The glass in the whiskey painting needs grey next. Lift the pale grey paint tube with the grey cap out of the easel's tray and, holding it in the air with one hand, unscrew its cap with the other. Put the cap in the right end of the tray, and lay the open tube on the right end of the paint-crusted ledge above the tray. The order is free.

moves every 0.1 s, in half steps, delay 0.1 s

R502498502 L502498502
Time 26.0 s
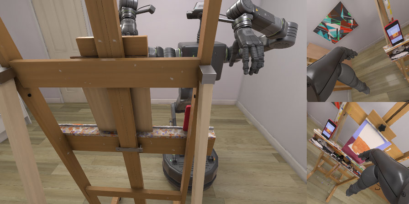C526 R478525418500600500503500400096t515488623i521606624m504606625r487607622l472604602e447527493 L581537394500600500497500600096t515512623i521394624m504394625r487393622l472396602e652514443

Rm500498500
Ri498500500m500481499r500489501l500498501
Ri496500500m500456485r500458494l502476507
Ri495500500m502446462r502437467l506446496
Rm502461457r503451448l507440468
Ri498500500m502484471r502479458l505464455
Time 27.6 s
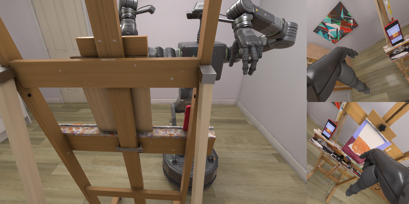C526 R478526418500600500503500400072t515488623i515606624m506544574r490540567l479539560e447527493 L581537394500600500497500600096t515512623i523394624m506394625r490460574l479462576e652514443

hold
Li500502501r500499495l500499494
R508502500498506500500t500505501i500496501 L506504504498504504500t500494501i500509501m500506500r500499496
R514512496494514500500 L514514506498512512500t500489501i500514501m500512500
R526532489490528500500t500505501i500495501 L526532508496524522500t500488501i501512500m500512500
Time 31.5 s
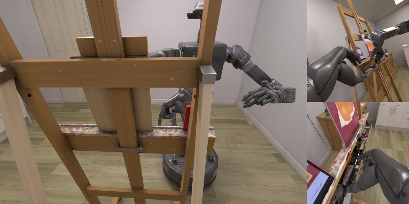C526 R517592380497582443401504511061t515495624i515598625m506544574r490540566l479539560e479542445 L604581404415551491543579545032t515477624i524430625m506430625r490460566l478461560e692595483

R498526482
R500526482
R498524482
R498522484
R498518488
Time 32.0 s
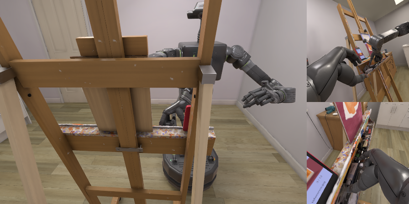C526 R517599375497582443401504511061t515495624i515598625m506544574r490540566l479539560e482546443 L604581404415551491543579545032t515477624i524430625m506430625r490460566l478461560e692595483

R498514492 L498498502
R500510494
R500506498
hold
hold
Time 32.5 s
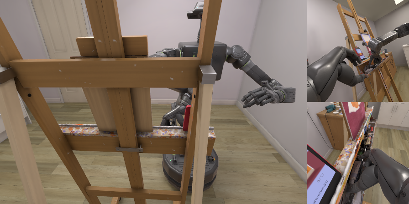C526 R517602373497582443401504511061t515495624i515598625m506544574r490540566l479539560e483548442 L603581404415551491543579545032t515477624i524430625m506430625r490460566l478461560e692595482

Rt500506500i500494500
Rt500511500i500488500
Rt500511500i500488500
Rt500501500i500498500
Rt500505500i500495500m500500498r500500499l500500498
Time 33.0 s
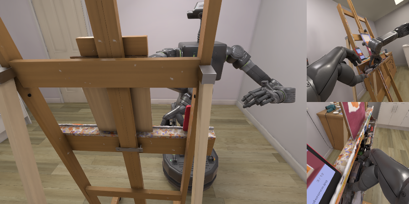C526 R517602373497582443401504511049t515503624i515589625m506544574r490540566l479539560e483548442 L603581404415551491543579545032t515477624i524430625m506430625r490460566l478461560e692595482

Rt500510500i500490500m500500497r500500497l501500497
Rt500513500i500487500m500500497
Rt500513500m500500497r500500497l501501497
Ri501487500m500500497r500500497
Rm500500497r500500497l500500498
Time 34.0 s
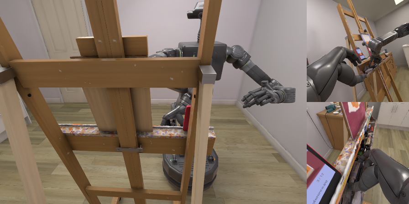C526 R517602373497582443401504511048t516504624i515589625m506544564r490541557l478541552e483548442 L603581404415551491543579545032t515477624i524430625m506430625r490460566l478461560e692595482

Rm500501498l500501499
Rr499501499l500501499
Rr499502499
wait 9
Rt501513500
hold
hold
hold
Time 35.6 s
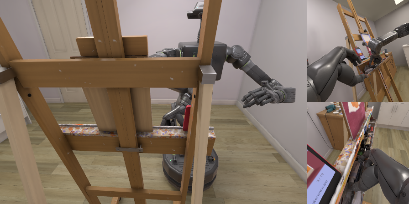C526 R517602373497582443401504511048t516504624i515589625m506545563r490543556l478542551e483548442 L603581404415551491543579545032t515477624i524430625m506430625r490460566l478461560e692595482

hold
hold
hold
hold
hold
hold
hold
hold
hold
hold
Rt500513500
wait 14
R500494504e502490498
R500488508
R502480516
R502472524498498500500
R501464536494492500500
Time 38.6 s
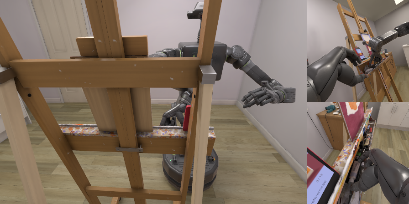C526 R517599376497582442401504510048t516504624i515589625m506545563r490543556l478542551e481545443 L603581404415551491543579545032t515477624i524430625m506430625r490460566l478461560e692595482

R501458548490486500500
R503452562482478498500
R511452572476468496500
R525460570476456492500
R545470559480446488500
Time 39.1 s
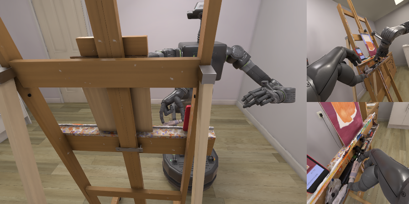C526 R520588390515571432401507486048t516504624i515589625m506545563r490543556l478542551e467543454 L603581404415551491543579545032t515477624i524430625m506430625r490460566l478461560e692595482

R567486541488436482500e447518557
R588498526492428476500e459526551
R598506514497424474500e465528545
R604508510497422472500e475520536
R606510508499422472500e488516520
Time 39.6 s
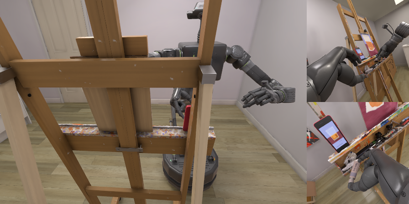C526 R541587398561561449426520436048t516504624i515589625m506545563r490543556l478542551e458547464 L603581404415551491543579545032t515477624i524430625m506430625r490460566l478461560e692595482

R608510508499422472500e500510502
R610510506499420472500e510506484
R608510504499424472500e529492461
R592508502498436476500t499513500e541468447
R576506501498450482500e553440439
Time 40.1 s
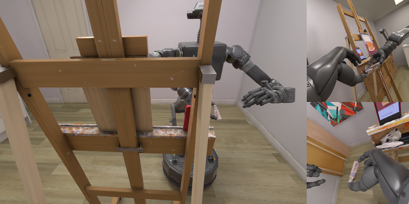C526 R570589402591541502489530405048t516504624i515589625m506545563r490543556l478542551e460549462 L603581404415551491543579545032t515477624i524430625m506430625r490460566l478461560e692595482

R562504501498458484500
R550502501498466488500t500512500
R534498499498476492500
R518500500500488496500
hold
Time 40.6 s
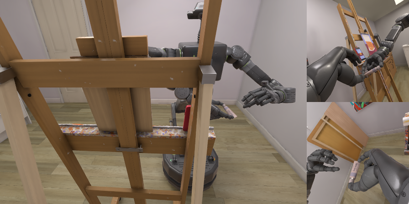C526 R583590403590531531522529407048t515504624i515589625m506545563r490543556l478542551e478529447 L604581404415551491543579545032t515477624i524430625m506430625r490460566l478461560e692595482

Rt501513500
hold
hold
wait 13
Ri500486500
hold
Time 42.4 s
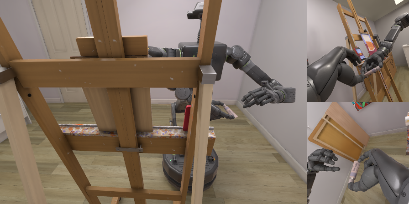C526 R583590403590531531522529407048t516504624i515589625m506545563r490543556l478542551e478529447 L603581404415551491543579545032t515477624i524430625m506430625r490460566l478461560e692595482

hold
hold
hold
hold
hold
hold
hold
hold
hold
Rt499512500
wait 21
Ri502486500
hold
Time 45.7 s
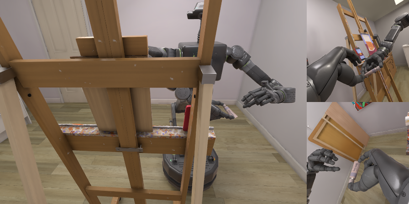C526 R583590403590531531522529407048t515504624i515589625m506545563r490543556l478542551e478529447 L603581404415551491543579545032t515477624i524430625m506430625r490460566l478461560e692595482

hold
Ri500486500
hold
hold
hold
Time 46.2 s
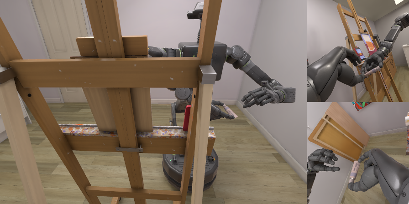C526 R583590403590531531522529407048t515504624i515589625m506545563r490543556l478542551e478529447 L603581404415551491543579545032t515477624i524430625m506430625r490460566l478461560e692595482

hold
hold
hold
Rt500512500
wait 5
L494502502498498504500t500498500m500502500
L488508504496498506500i500499500m500501500
L476518506494494512500t501491499i500503500m500504499r500500499l501500499
L468524503492492516500t500496500m500503500r500499500l501500500
Rt501513500 L460528505490492516500i500504500r500500501
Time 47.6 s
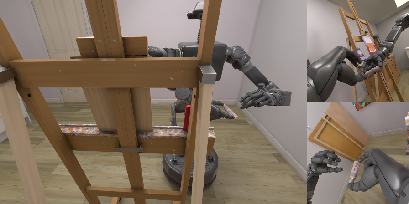C526 R583590403590531531522529407048t515504624i515589625m506545563r490543556l478542551e478529447 L600584404412546487537582543024t516472624i524431625m506433625r490460566l479461559e689599484

L460526501490492514500i500499500m501500500r500500501
L462522501492496510500t500495499i500502500m500503499r500500499l500500499
L468516499496498506500t500501500i500499500m501500500r500500499l500499500e466522501
Rt500512500 L472512499t500497499i500502500m500502500r500500499l500500499e478510496
L478508498t500503501m500499501r500500501l500500501e486504496
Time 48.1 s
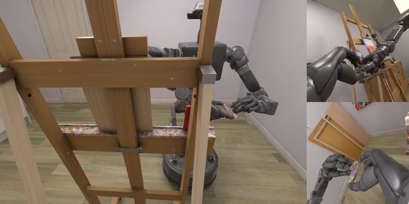C526 R583590403590531531522529407048t516504624i515589625m506545563r490543556l478542551e478529447 L590590403409536481527588539021t515470624i524433625m507436625r490460566l479461559e676611487

L486504500e490504496
L492500500e494502498
L496500502e498502498
hold
L500498502
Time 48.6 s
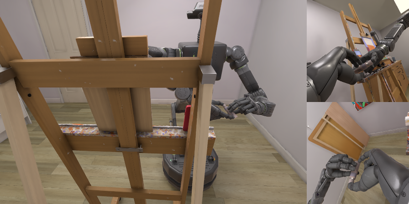C526 R583590403590531531522529407048t516504624i515589625m506545563r490543556l478542551e478529447 L588591403409537481527588539023t515472625i524434625m506435626r490460567l479461560e674611486

Lt500496500i500501501m500503500
Lt500494500i500504501m500506500
L500498502500500502500t500494500i500505500
Rt499513500 Lt500494500i500507500m500506500
Lt500499500i500506500m500506500
Li500506500m500506500
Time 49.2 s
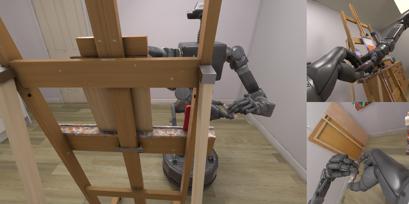C526 R583590403590531531522529407048t516504624i515589625m506545563r490543556l478542551e478529447 L588591403409536481526588539010t515466625i524440626m506442626r490460567l479461560e674612486

Lt500496499i500503499m500501499
Lt501486496i499504498m500503497r500500498l500500499
Rt501512500 Lt502478493i498507497m499506496r500500497l501500497
Lt502476491i498510496m499509496r500500497
Li498511496r500500497l501499497
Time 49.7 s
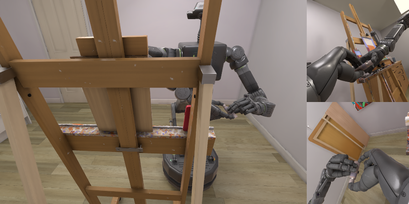C526 R583590403590531531522529407048t515504624i515589625m506545563r490543556l478542551e478529447 L588591403409536481526588539007t515465625i524442626m506444625r490460565l479461559e674612486

Lr500500497
Lm500510495r500500497l500500498
Lr500500497l500500498
Ri501487500
Lr500499497l500499498
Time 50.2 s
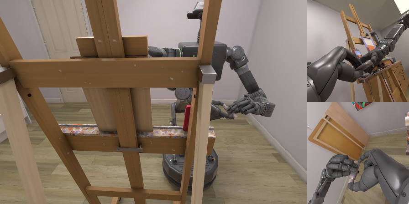C526 R583590403590531531522529407048t516504624i515589625m506545563r490543556l478542551e478529447 L588591403409536481526588539006t515464625i524442626m507444625r490460560l479460554e674612486

hold
Lr500499498l500499498
hold
Lt503478492r499499499l500499498
Rt500508500i500492500
Rt500501500i500499500
Rt500499500i500501500 Lr500499499
Rt500499500i500502500
Rt500498500i500503500
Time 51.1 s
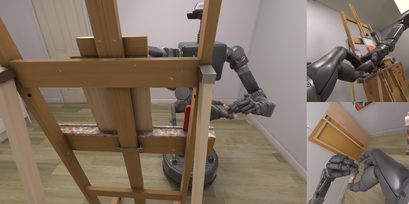C526 R583590403590531531522529407050t516502624i515589626m506545563r490543556l478542551e478529447 L588591403409536481526588539006t515465625i524442626m507444625r490458556l478458551e674612486

Rt500498500i500503500
Rt500494500i500506500m500499503r500498502l500499502
Rt499495500m500500506r500499504l501498503
Rm500500506r501497505l501498506
Ri500501500m500500506r500499506l501499503
R498496502t500496500i500504500m500499505r500500504
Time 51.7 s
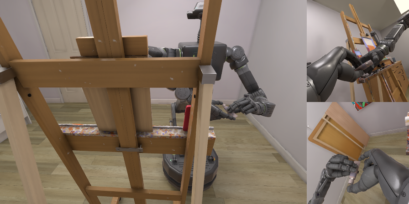C526 R583590403590531531522529407060t515496624i515597625m506544569r490540561l478540556e478529447 L588591403409536481526588539006t515464625i524442626m507444625r490457556l478458550e674612486

R492494500t500492499i500509498m500499504r500501503l500500502
R484492498r500500502
R472488493r500500502
R464486491l500500502e492476514
R460484489r500500501e488480516
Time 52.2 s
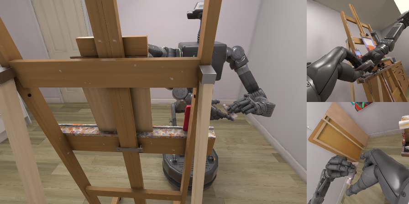C526 R578588402590531531522529407070t515488623i515604624m506543574r490541565l478539558e478524449 L588591403409536481526588539006t515464625i524442626m507444625r490457556l478458550e674612486

R462486489l501500501e488488514
R472488491e492490510
R484494498e494498506
hold
hold
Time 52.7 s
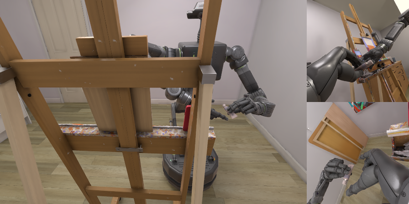C526 R572586400590531531522529407071t515488623i515604624m506543574r490541566l479540559e475522451 L588591403409536481526588539006t515464625i524442626m507444625r490457556l478458550e674611486

hold
Rm500500501
Ri502502500m499500509
Ri505502500m499509530
Ri507501500m499537546
Ri506501500m501560538
Rm501544519
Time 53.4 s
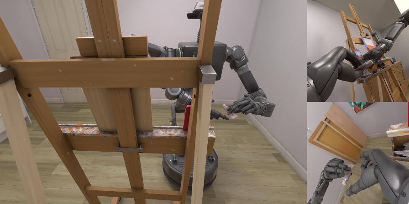C526 R572586400590531531522529407082t515488623i521605624m505565617r490541566l479540559e475522451 L588591403409536481526588539006t515464625i524442626m507444625r490457556l478458550e674611486

Rm501525502
Rm500511499
Rm500507499
Rt500504501i500492501m500494500 L502498502500498500500
R502496502498502502500t500509501i500487501m500488500 L504498502504494502500
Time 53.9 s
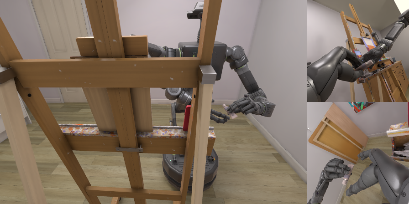C526 R572586400590531531522529407096t515488623i523606624m506605625r490541566l479540559e475522451 L588591403409536481526588539006t515464625i524442626m507444625r490457556l478458550e674611486

R506492504494504506500t500512501i500486501m500488500 L510498502508488506500
R510490506492506508500t500513500i500488500m500488500 L516498502512480512500
R514488508490508512500t500512500i500488500m500488500 L520498500516472516500
R516486510490512514500t500512500i500489500m500488500 L522498498520468518500
R520484512488514518500t500512500i500488500m500488500 L524498498524466520500
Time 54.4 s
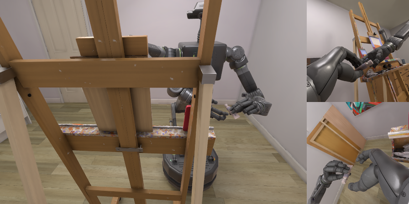C526 R574585400589538524515525404062t515507624i523583625m506584625r490541566l479540559e472524453 L591591402410530469511586551006t515464625i524442626m507444625r490457556l478458550e674615495

R522484514484516520500t500511500i500488500m500488500 L524500498524464522500
R526480514482518524500t500510500i500489500m500489500 L524498498524462522500
R526476512479520528500t500510500i500495500m500495500 L524498498524462520500t504478492m498510495
R532474515477522530500t500499500 L524496498522464518500
R534476515475524530500t500504499i500496499m500496499r500500499l500500499 L522498498520468518500e494508518
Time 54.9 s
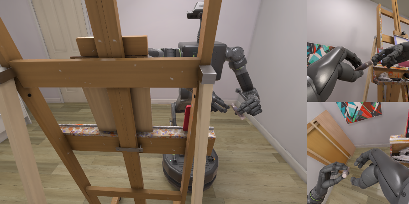C526 R579581403581558503497510401031t515523625i523569626m506569625r490541566l479540559e471531452 L598590401419523447477572565006t516464625i524442626m507444625r490457556l478458550e675616504

R534478515475524528500t500503500i500499500m500498500r500499500l500499500 L518498498518472516500e484512516
R530478513478522526500i500499500m500499500 L512498498512480512500e486510510
R528480513482518524500t500500501r500500501l500500501 L508498500508488506500e492504504
R524484512484516522500t500501500 Le496502502
R520488510486514518500
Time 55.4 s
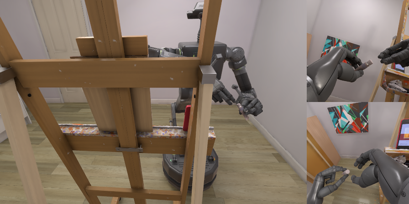C526 R586576405565573477478488403027t515525625i523567625m506567625r490540566l479539560e486525443 L602590400427521435457561567006t516464625i524442626m506444625r490457556l478458550e672618506

R516490508490512514500
R512490506492508512500
R508492504494506508500
R504494504496504506500
Re510492498
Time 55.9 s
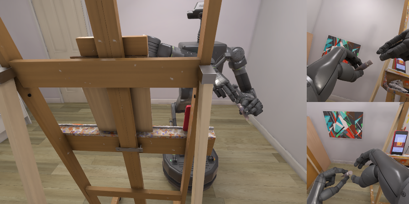C526 R590574406555576465472478407026t515526624i523567625m506567625r490540566l479539560e496521440 L602590400427521435457561567006t516464625i524442626m506444625r490457556l478458550e672618506

hold
R500500500
hold
hold
hold
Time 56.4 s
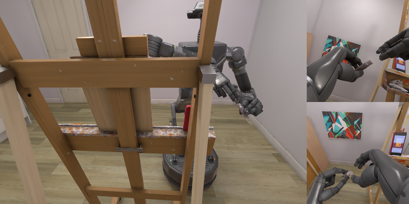C526 R590574406554577465472477407026t515526624i523567625m506567625r490540566l479539560e497521440 L602590400427521435458561567006t516464625i524442626m506444625r490457556l478458550e672618506

R502502500t500501500
R506508496502498500500t500506499i500497499m500498499r500500498l500500499 Lt502479492m499509496
R512516492504498498500t500502500i500498500m500498500r500500499
R516522490504498498500t500503500i500499500
R518524490t500499500r500500501e520510490
R516520492502498500500t500499500l501500501
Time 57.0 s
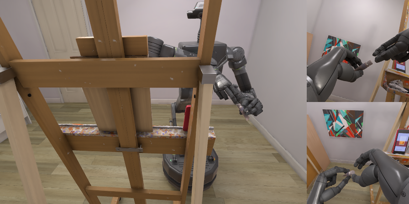C526 R592578405555577467473479406021t515529624i523565625m506566625r490540565l478539559e498523439 L602590400427521435458561567006t515464625i524442626m505444625r490457556l478458550e672618506

R510514494
R506506498
hold
hold
hold
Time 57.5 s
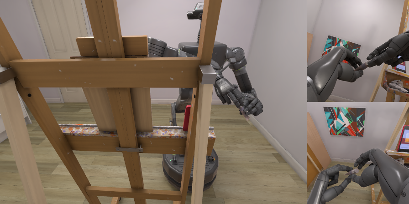C526 R595581404555577468474480406022t515528624i523565625m506566625r490540566l479539560e501524437 L602590400427521435458561567006t515464625i524442626m505444625r490457556l478458550e673618505

Rt500504500i500496500m500495500
hold
Rt500504500i500496500m500495500
Rt500504500i500496500m500495500
Rt500504500i500496500m500495500
Rt500504500i500496500m500495500
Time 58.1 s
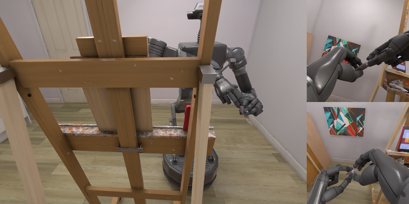C526 R595581404555577468474480406011t515533624i523560625m506559625r490540566l479539560e501524437 L602590400427521435458561567006t515464625i524442626m505444625r490457556l478458550e673619505

Rt500499500i500496500m500500499
Ri500495500m500501499
Rt500503499i500499500m500497499
Rt500508498i500499499m500495499r500500499l500500499
Rt501511497i499498498m500494498r500500497l500500497
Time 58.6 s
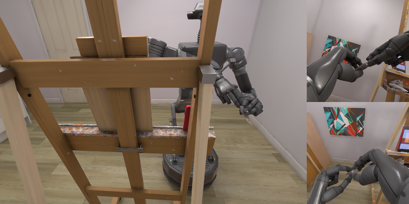C526 R595581404555577468474480406009t515533625i524555626m506558625r490540566l479539560e501524437 L602590400427521435458561567006t515464625i524442626m505444626r490457556l478458550e673619505

hold
Ri499497499r500500497l501500497
Rr500500497
Rm500494497r500500497l501500498
Rr500500497l500500498
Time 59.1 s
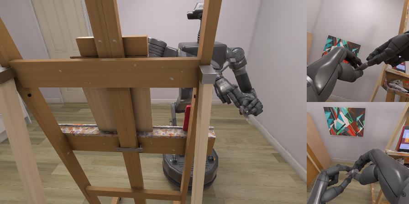C526 R595581404555577468474480406007t516535624i523556625m506557626r490540562l479539556e501524437 L602590400427521435458561567006t515464625i524442626m505444626r490457556l478458550e673618505

Rr500500497l500500498
R500498500496494502500t500512496i499496498m499493497l500500498
R500498500474464515500t501517494i499493497m499490495r500501498l500501498
R500498502451430529500t501518493e446496521 Li498512495
R498496502439412535500t501519493i498492497m499489495r499501498l500501499 Le496498504
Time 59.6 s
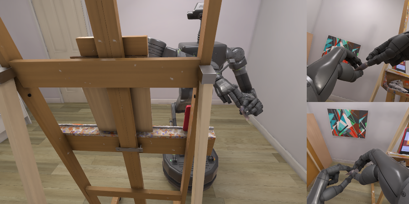C526 R595581403555578468484473405005t516536624i523555625m506557625r491540558l479540553e499525438 L602590400427521435458561567006t515464625i524442626m505444625r490457556l478458550e673618505

R498496504435408537500t500520492m499489495r499501499l500501499
R500496504433408537500t497520493i498491497
R498502504435408539500t495519493m500492496r500502499l500501499
R498498504437412537500
R498500504441416535500t491517493i498489495
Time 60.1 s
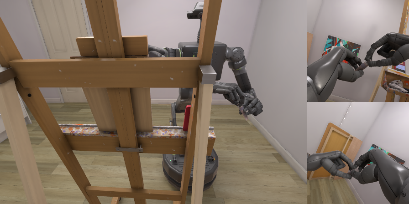C526 R595581404555578468567437461001t523539623i524556625m505553624r490542556l478542551e481531445 L602590400427521435457561567006t516465625i524442625m505445625r490457556l478458550e672618506

R496502502443416535500
R494502500441416537500t487514494
R494500500455434527500 Lt500478491m501507496
R498496504478464512500t485514494
hold
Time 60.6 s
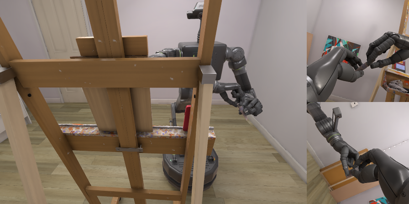C526 R594582403555577468582458538000t524542623i525556625m505551623r490543556l478542551e481550443 L601590400427521435457561567006t516466625i524443625m506446624r490457556l478458550e672618506

Lt500477491i497510496m499506498
R500496504
R500496502496494504500
R500496502478468516500
R500496502462446523500i496488495m501496498
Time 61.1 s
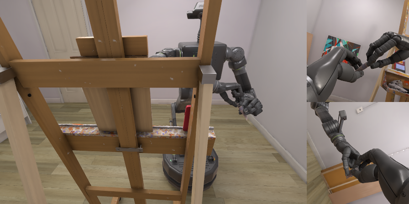C526 R594582404555577468581459541000t524542623i525557625m505551623r490543556l478542551e481550443 L601590400427521435457561567006t516466625i523444625m506446625r490457556l478458550e672618506

R500496502472458517500
hold
Ri497488496
R498498504500500500500i497487495
hold
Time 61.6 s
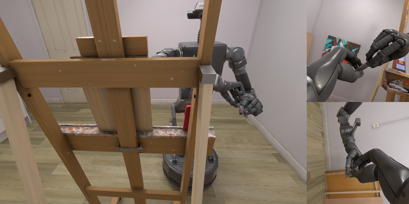C526 R594582403555577469571477567000t523540623i524557625m506554625r490543556l478542551e487549440 L602590400427521435458561567006t516465625i523443625m506445625r490457556l478458550e672618506

Rt489515493i498490496m500490495
R500496502484478510500t493515493i499496498m500484492
R500496500460444525500t498515494i500501501m499481491 Lt499478492
R500496498441418535500t501515494m498482491
R500496498437410539500t504515494i501503501m497483492
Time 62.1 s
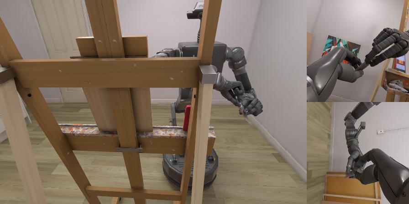C526 R594582404555577468559491580001t508539623i522548622m509561627r490543556l478542551e491547438 L601590400427521435458561567006t516464624i523442625m506445625r490457556l478458550e672618506

R500496500453432529500i500501500m497482491
R500494502476466516500 Lt499479492m500509496
Rt503515494m498480490
R496496502
hold
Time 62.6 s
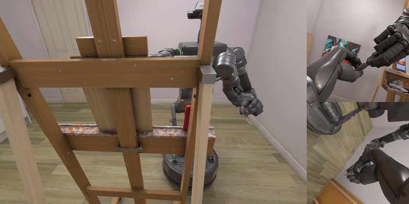C526 R595581403555577469514529595001t510539623i522550623m505561627r490543556l478542551e503540434 L602590400427521435457561567006t515464624i523442625m507444626r490457556l478458550e672618506

Rt502511496m501486493
Rt500503499m501496498
Rt499500500i500501500m500501500
Rt499499500m499501500
Rt499498500i500502500m499501500
